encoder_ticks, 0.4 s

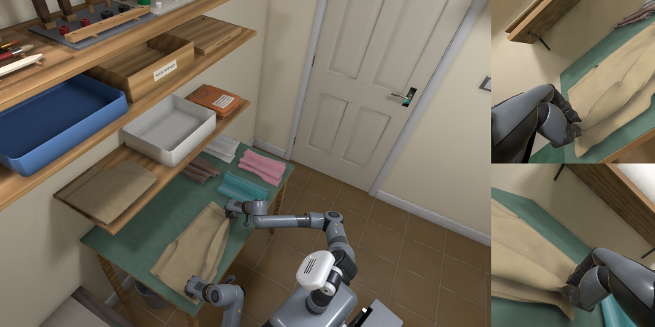R joints 40 59 -46 112 33 -52 47, 652 -154 55, 26 7 -96, 92 30 27, 0, tips 17 30 123, 23 46 123, 6 48 125, -13 48 121. L joints 0 25 -29 144 -17 -100 48, 450 200 62, 20 6 -98, -93 -30 -21, 0, tips 15 -31 123, 23 -46 123, 6 -47 124, -13 -48 121. Torso joints 490. Base. Camera -28 474 1365, 48 -51 -71, -68 -73 7
2498,2720,1523,3324,2423,1456,2583,0,17,30,123,23,46,123,6,48,125,-13,48,121,2053,2334,1721,3688,1860,912,2594,0,15,-31,123,23,-46,123,6,-47,124,-13,-48,121,490,0,0,2048

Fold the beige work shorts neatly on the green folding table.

2478,2707,1509,3306,2390,1480,2591,0,21,62,110,22,29,115,6,38,119,-13,48,121,2013,2345,1708,3669,1842,966,2614,0,21,-63,109,22,-29,115,6,-38,119,-13,-48,120,512,0,0,2048
